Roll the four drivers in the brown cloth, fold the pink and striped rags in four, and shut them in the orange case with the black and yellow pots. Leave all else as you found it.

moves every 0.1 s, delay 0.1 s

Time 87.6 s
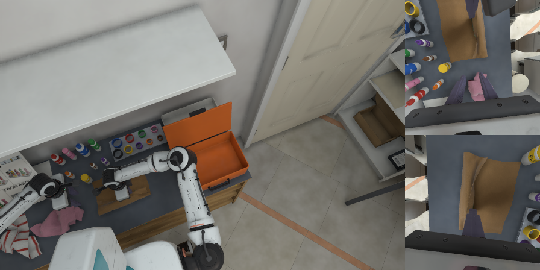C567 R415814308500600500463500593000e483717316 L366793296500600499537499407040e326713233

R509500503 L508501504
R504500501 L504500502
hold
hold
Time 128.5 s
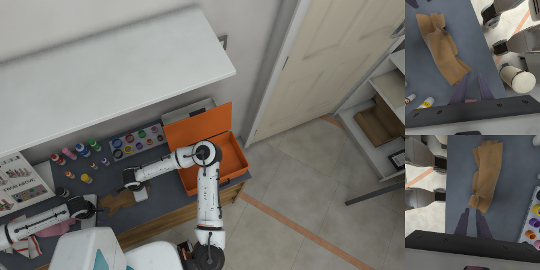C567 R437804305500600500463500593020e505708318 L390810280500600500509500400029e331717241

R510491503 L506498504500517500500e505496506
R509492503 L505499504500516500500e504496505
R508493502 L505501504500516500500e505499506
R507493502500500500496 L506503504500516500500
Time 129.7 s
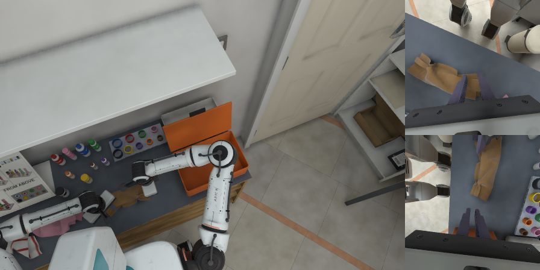C567 R446794309500600500463500593014e518703316 L397816285500600499439500421032e338720249

R500500500500500500497 L500507500
L500505500500501500500
L500503500
hold
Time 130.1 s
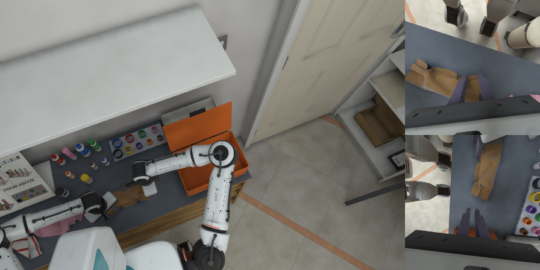C567 R446794308500600500463500593013e518703316 L397819285500600499434500425032e338722250

hold
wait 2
L500502501
L501505501e504498503
L501506501e503500503
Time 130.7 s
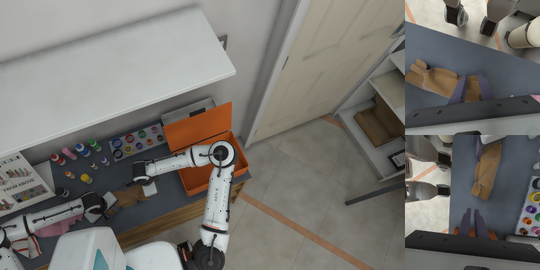C567 R446794308500600500463500593011e518703316 L397820286500600499434500425032e338723250

L500505501
hold
hold
hold
L500502500500500500496
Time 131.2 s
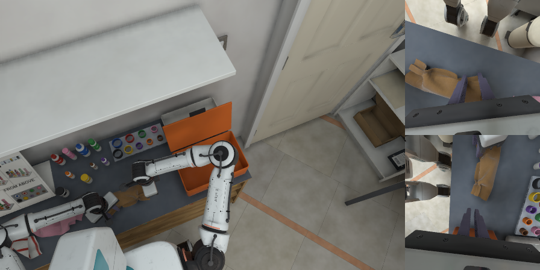C567 R446794308500600500463500593011e518704316 L398821286500600500434500425032e339723250

hold
L500502500500500500496
hold
L499502499
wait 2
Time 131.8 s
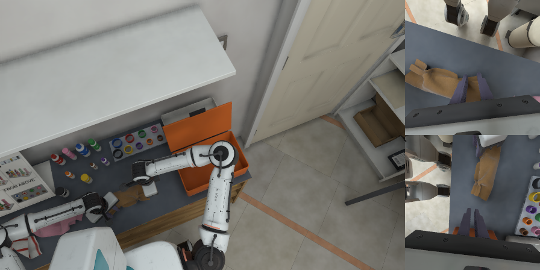C567 R446794308500600500463500593011e518704316 L398821286501600500433501425028e339723250

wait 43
L499502499499500501495
hold
hold
hold
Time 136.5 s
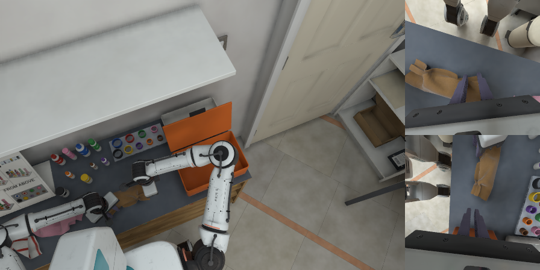C567 R446794308500600500463500593011e518704316 L398821286500600500433500426028e339723251

hold
hold
L499502499499499500495
hold
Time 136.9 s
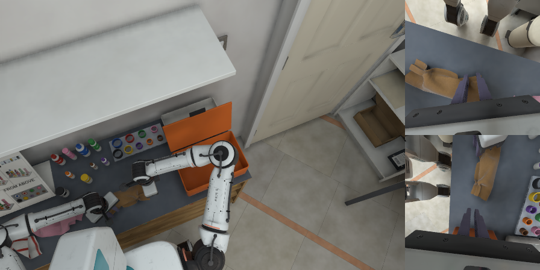C567 R446794308500600500463500593011e518704316 L398821286500600500433500426018e339723251

hold
hold
L499502498499500500495
hold
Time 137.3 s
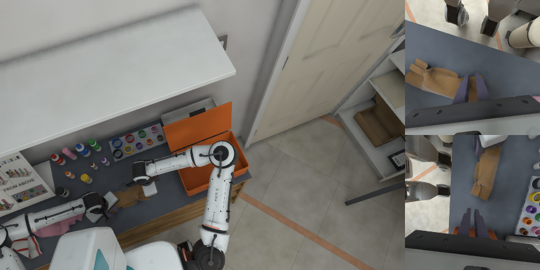C567 R446794308500600500463500593011e518704316 L398821286501600500434500425014e339723250

hold
hold
L499502498500500501496
hold
L499502498499500500497
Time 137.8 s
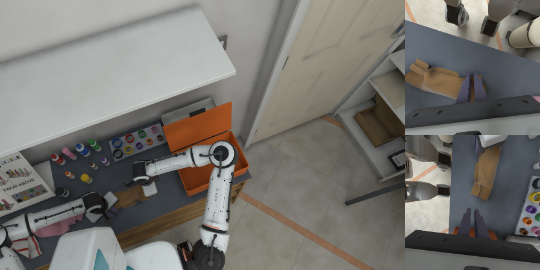C567 R446794308500600500463500593011e518704316 L398821286501600500434501425010e339723250

hold
hold
hold
L499502499499500501497
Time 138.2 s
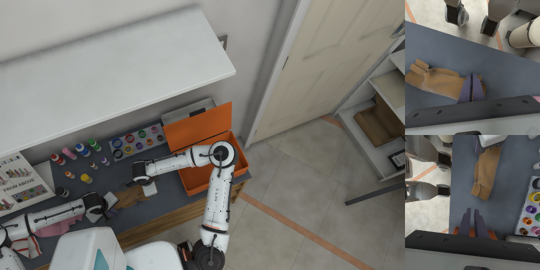C567 R446794308500600500463500593011e518704316 L398821286501600500433501425004e339723250

hold
hold
hold
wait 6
R495507500500500500507e493501502 L497498498
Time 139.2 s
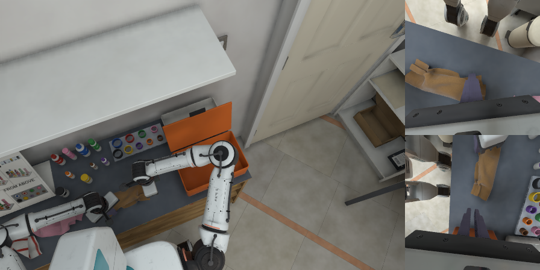C567 R446794308500600500463500593011e518704316 L398821286500600500433500426000e339723251

R490515499500500500518e485503503 L496493497
R486522498 L495488497
R485525498500500500521 L494484495500499500500
R484526498500500500500 L491483494500493500500
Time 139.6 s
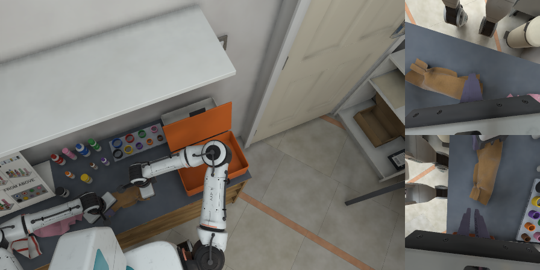C567 R442801308500600500463500593023e512705317 L396817285500600500434500425000e338721249

R484525497 L490484491500488500500
R486522497 L489486491500485500500
R489520498 L488488491500484500500
R494516499 L490491492499484500500
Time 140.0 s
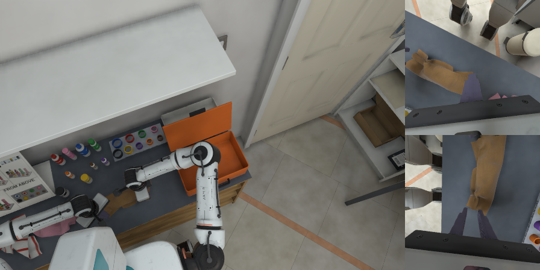C567 R436812307500600500463500593032e503712318 L392811281500600500448500414000e333717244

R497512500 L493494493499485500500
R500509500 L495497494500485500500e495495493
R500507500 L496498496500485500500
R500505500 L497499498500488500500
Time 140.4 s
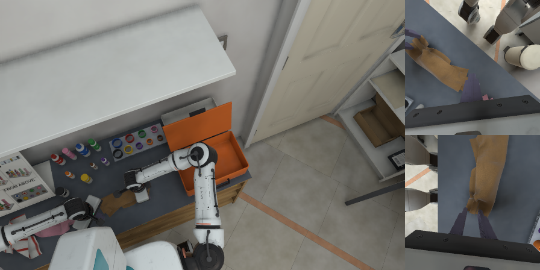C567 R435817306500600500463500593032e501716319 L389808278500600500470500405000e330715239

L498499499500492500500
L500500499500496500500
L500500500
L500500500
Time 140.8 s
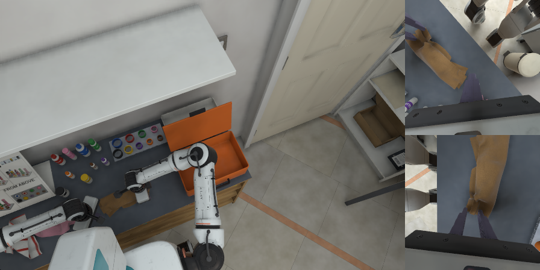C567 R434818306500600500463500593032e500716319 L388808278501600500480500402000e329715238

hold
hold
R500499497501500501500
R500498493503500501494
R500498491505500501500
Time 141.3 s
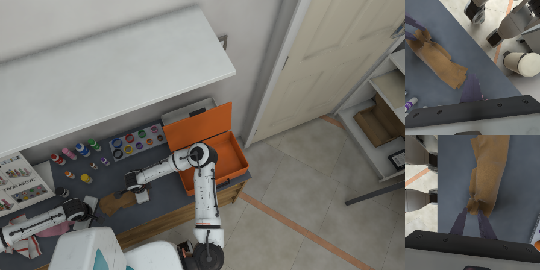C567 R434817306499600501463498593032e501716319 L388808278501600500480500402000e329715238

R500499491506500502500e495492499
R500501494506500502500
R500502497505500502494
R500505499503500502495
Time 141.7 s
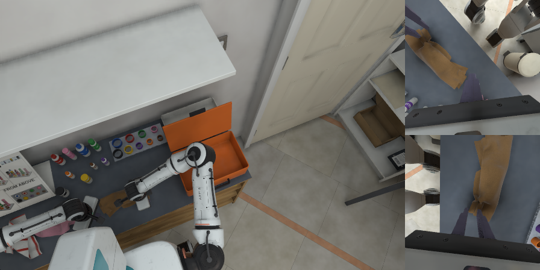C567 R434817303496599510463489592023e499714318 L388808278500600500480500402000e329715238

R500506499502500501500
hold
hold
hold
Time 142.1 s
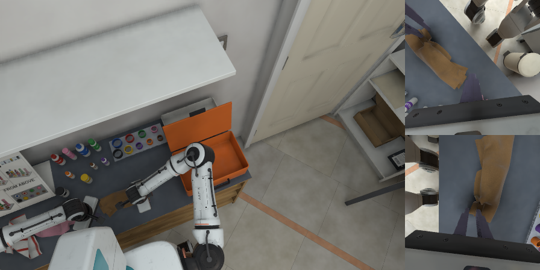C567 R434819302495599513464486592021e498714318 L388808278501600500480500402000e329715238

R500503500
R500505500
R500505500
R500505501
hold
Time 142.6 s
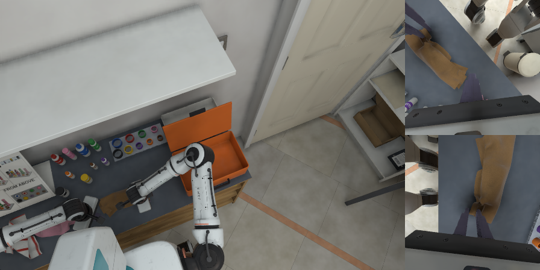C567 R434820302495599512463487592021e498715318 L388808278500600500480500402000e329715238

R501503501
hold
R500501500500500500496
hold
hold
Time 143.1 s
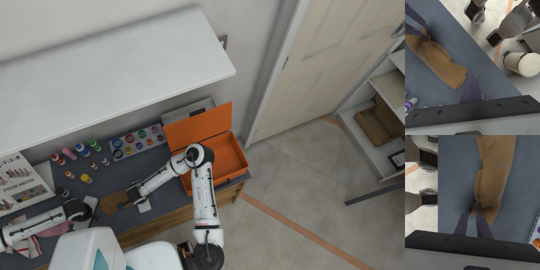C567 R434821302495599512463487592021e498716319 L388808278500600500480500402000e329715238

hold
hold
hold
R500501501501500500495
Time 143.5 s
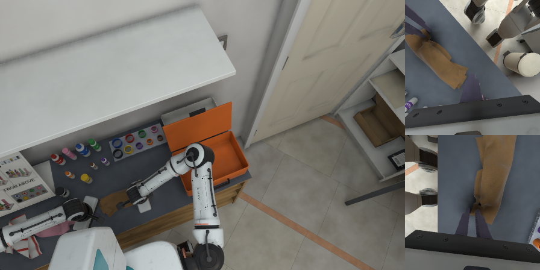C567 R434821302495599512463487592017e498716319 L388808278500600500480500402000e329715238

hold
R500500502500500500497
hold
R499500502500500500497
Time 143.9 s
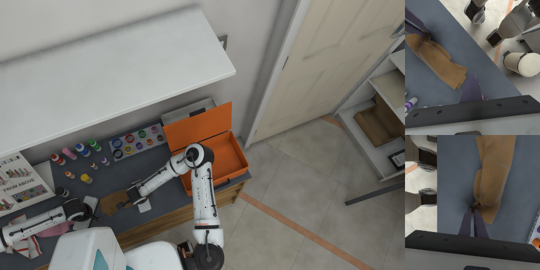C567 R434821303495599513463486592009e498716319 L388808278501600500480500402000e329715238

R499500502
R499500502500500500497
hold
R500501502
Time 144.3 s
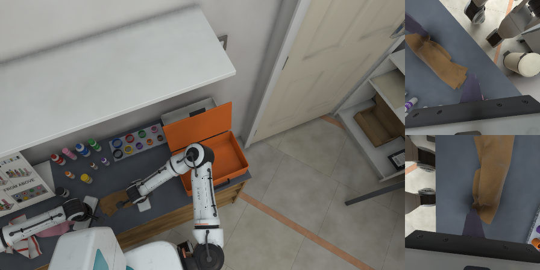C567 R434821304495599513463486592000e498716319 L388808278500600500480500402000e329715238

R500501502
R500500502
hold
hold
